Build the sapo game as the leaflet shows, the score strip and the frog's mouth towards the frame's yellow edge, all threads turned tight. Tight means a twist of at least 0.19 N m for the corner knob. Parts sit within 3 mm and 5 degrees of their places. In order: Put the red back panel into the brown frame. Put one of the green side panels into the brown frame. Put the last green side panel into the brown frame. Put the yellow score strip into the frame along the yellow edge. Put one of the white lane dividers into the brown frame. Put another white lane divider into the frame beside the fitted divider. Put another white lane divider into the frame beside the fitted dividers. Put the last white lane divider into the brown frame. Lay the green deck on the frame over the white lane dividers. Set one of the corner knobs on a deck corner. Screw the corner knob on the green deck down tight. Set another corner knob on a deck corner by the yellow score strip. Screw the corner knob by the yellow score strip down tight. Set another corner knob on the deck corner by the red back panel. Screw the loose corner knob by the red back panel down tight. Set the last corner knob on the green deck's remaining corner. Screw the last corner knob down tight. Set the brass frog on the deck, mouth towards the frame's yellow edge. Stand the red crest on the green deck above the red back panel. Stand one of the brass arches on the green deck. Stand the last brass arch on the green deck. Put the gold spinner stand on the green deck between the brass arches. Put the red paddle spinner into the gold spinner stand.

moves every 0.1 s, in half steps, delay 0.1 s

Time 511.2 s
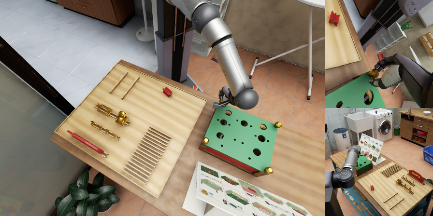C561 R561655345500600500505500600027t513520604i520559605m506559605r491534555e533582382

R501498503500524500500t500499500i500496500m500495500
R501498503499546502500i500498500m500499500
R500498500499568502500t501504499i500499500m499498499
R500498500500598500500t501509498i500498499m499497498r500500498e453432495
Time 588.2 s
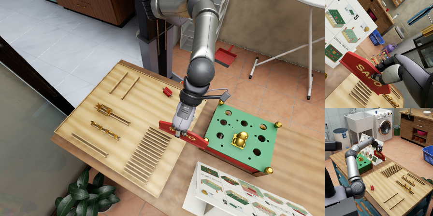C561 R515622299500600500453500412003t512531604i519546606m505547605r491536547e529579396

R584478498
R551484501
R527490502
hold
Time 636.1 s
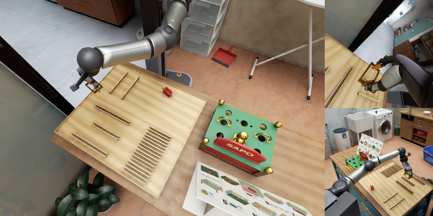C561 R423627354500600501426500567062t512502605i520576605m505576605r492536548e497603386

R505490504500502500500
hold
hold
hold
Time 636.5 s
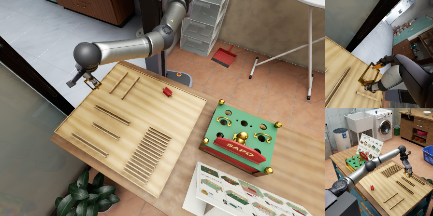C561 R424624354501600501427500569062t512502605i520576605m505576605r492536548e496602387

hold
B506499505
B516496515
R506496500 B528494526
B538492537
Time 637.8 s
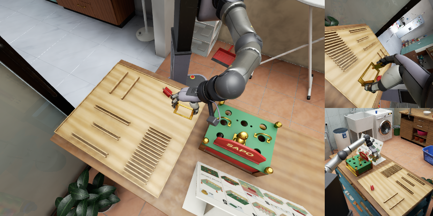C561 R522624319500600501409500542062t512502605i520576605m505576605r492536548e580602373

B552491551
B544492543
B534493533
B523495522
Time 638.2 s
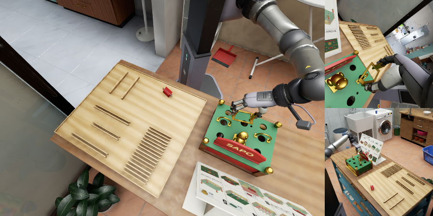C561 R571624314500600501404499527062t512502605i520576605m505576605r492536548e619602376

Rt499514500i501494500r500501499 B511497511
hold
hold
hold
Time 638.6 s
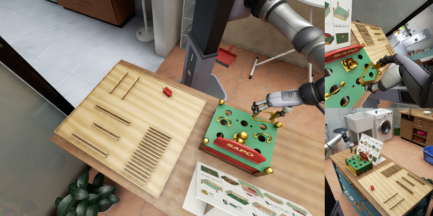C561 R584624314500600501403500523062t512502605i521576605m505576605r492537547e629602378

hold
Rt501513500
hold
hold
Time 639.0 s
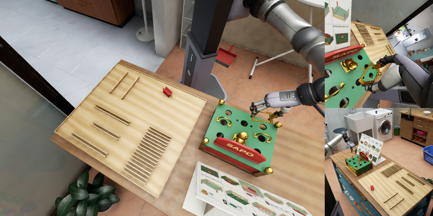C561 R583624314500600501403500523062t511502605i521576605m506576605r492537547e629602378

R503504510500506500500
R504512517500512500500
R509524527500522500500
R510536534500530500500t502514501i499494501m499492500
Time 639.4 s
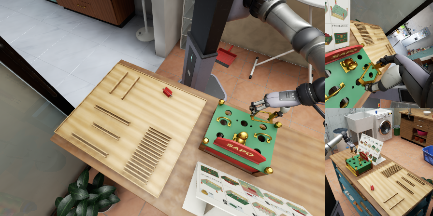C561 R583624315500600501403500526062t512502605i521576605m506576605r492537547e630602378

R511556537500532500500
R510572534502530501500
R507586526502522501500
R504588517
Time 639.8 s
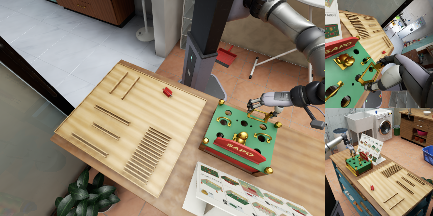C561 R584632319500600501409500540062t513502605i520576606m505576606r492537547e634603380

R503576508
R502560505t500513500m500492499
R503536503
hold
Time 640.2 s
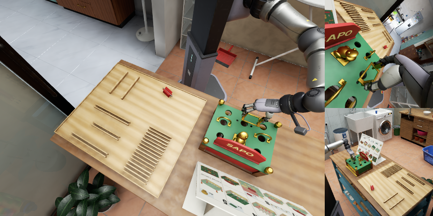C561 R585645321500600501411500546062t513502605i520576606m505576606r492537547e636604380

hold
hold
Rt499513500
hold
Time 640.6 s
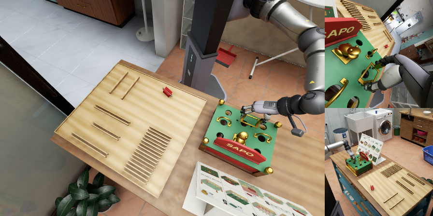C561 R585647321500600501411500545062t513502605i520576606m505576605r492537547e637604380

R499498504
R496506505
R492512505
R489518506497500501500
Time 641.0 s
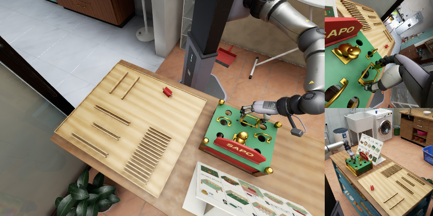C561 R584648321500600501411500545062t512502605i520576606m505576605r492537547e637604380

R489518506
R491512507
R496506505
hold
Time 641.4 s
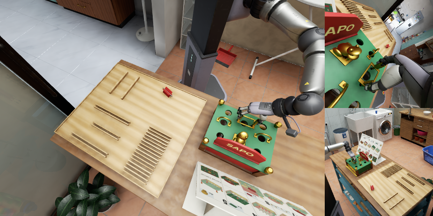C561 R583651322500600500411500545062t512502605i520576606m505576605r492537547e637604380

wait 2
R501500503500502500500
R501502503
R501510503
R501516503
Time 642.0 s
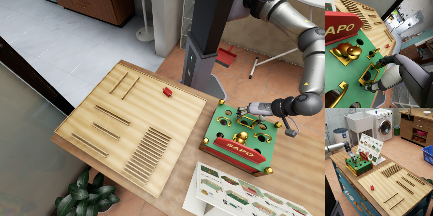C561 R582651322500600500411500546062t512502605i520576606m505576605r492537547e636604380

R501520503
R501520503
hold
hold
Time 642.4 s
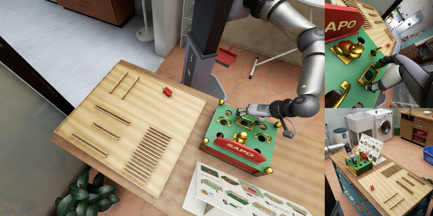C561 R582654321500600500411500546062t512502605i520576606m505576605r492537547e636605380

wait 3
R501498503t499510500i500495500m500495499
Rt500503500i500498500m500498500
Rt500499500i500501500m500501500
Rt500498500i500502500m500502500
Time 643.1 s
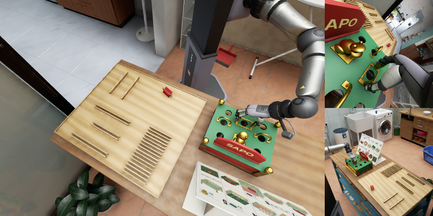C561 R583655321500600500411500546063t512501605i520576606m505576605r492537547e636605380

Rt500497500i500504500m500503500
Rt500497500i500504500m500504500
Rm500505500r500499501
Rt500498500i500502500r500498505
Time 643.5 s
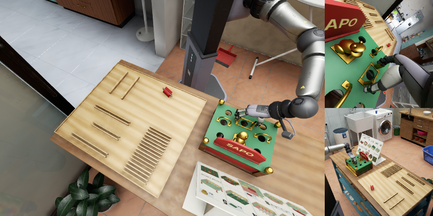C561 R583655321500600500411500546071t512497605i520581606m505580605r492537547e636605380

Ri500502500r500497505
Rm500501500r500498506
Rt500499500r500499504
Rr500500503
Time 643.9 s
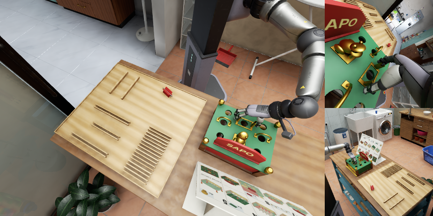C561 R583655321500600500411500546075t512496605i520583606m505583605r492534553e636605380

R501494503
R501476503
R499454504r500500501
R493426508499498502500
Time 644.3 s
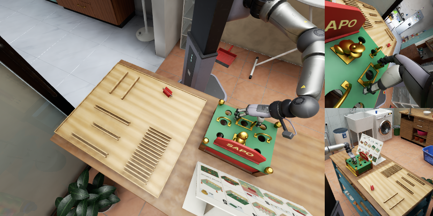C561 R583654321500600500411500546076t512495605i520583606m505583605r492534555e636605380

R481412516499492502500
R452424535498480499500
R423448556498468499500
R400474570500458500500
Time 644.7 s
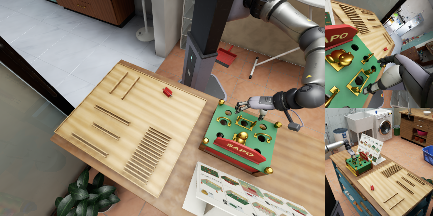C561 R578642324500600500409500541076t512495605i520583606m505583605r492534556e638604381

R390492579499452502500
R384504584501450503500
R384512584501450503500
R383520585501452503500
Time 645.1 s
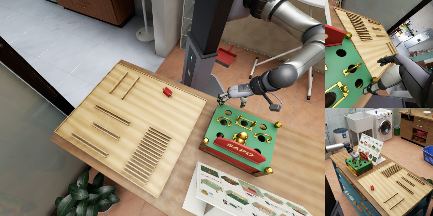C561 R561641335501600500401501517076t512495605i520583606m505583605r492534556e641603382

R384526584501452503500
R384532584499452502500
R385538582499452502500
R387542581499452502500
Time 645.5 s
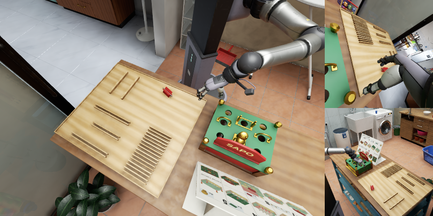C561 R543646347501600500400501491076t512495605i520583606m505583605r492534556e636603380

R388546579501452503500
R390548579501452503500
R390548579501452503500
R390548579499452504500
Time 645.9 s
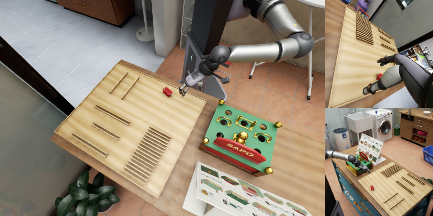C561 R525653359501600501406501466076t512495605i520583606m505583605r492534556e622606377

R390548578499452502500e363542509
R394552575499454502500
R402554569499458502500
R428556553499468502500
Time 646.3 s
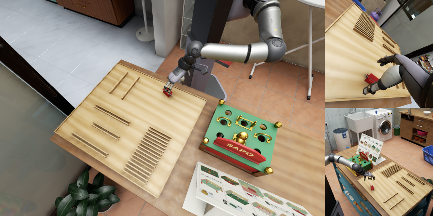C561 R508661370501600501417501444076t512495605i520583606m505583605r492534556e602612377

R456554536
R480538518
R493520508499496502500
hold
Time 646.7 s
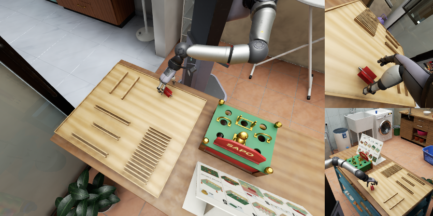C561 R500669375500600501424500435076t512495605i520583606m505583605r492534556e589617381

hold
R501500503
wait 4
R502498501
hold
hold
R504516501t501508500i500493500m500492500
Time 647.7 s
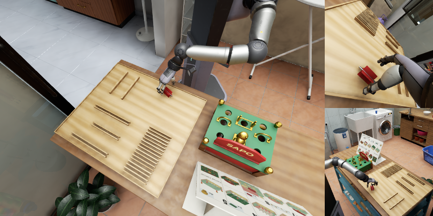C561 R500670375500600500424500435076t512495605i520583606m505583605r492534556e589617381

R504532501501500498500t501512500i500489500m500488500
R504544501i500490500m500488500
R502544501t500509500i500491500m500495500
R502532501t499504500i500497500m500495500
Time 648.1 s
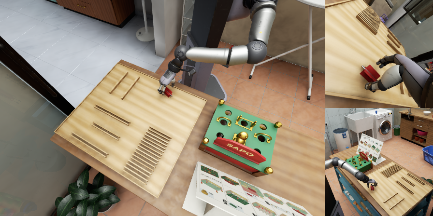C561 R501674375500600501424501435055t513505605i520573606m505573605r492534556e588618381

Rt500504500i500497500
Ri500500499
Ri500498500
Rt500504499m500497499
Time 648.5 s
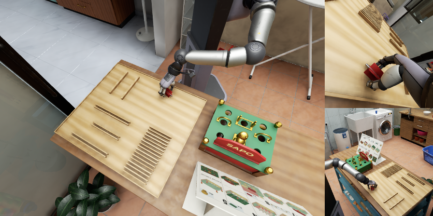C561 R501678375501600501424501435046t513510605i520569606m505568605r492534556e588619381

R501498503t499500500i500499500m500499500
Rt500503500i500496500m500496500
Rt500504500i500495499m500495500
Ri500495500
Rt500504500i500495500m500495500
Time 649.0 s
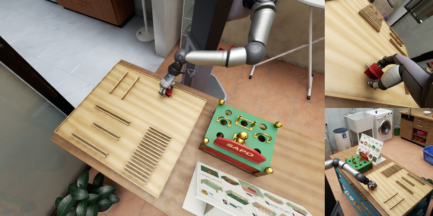C561 R501678375501600501424501435038t513514605i520565605m505564605r492534556e588619381

Rt500504500i500495500m500495500
Rt500504500i500495500m500495500
Rt500504500i500495500m500495500
Rt500504500i500495500m500495500
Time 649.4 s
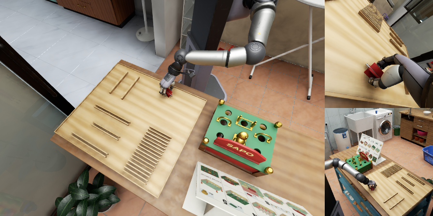C561 R501678375500600501424501435027t513519604i520559605m505558605r492534556e588619381

Rt500504500i500495500m500495500
Rt500504500i500495500m500495500
Rt500504500i500495500m500495500
Rt500504500i500495500m500495500
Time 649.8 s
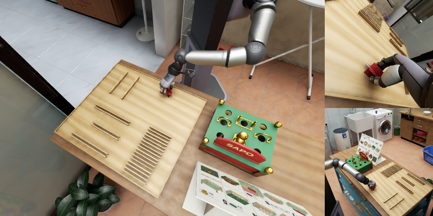C561 R501678375500600501424501435017t513523605i520553605m505552605r492534556e588619381

Rt500501500i500499500m501500500
Rt500505499i499498499m500499499r500500499
Rt501510497i499496498m500497498r500500498
Rt501511497i499494498m499496498r500500497
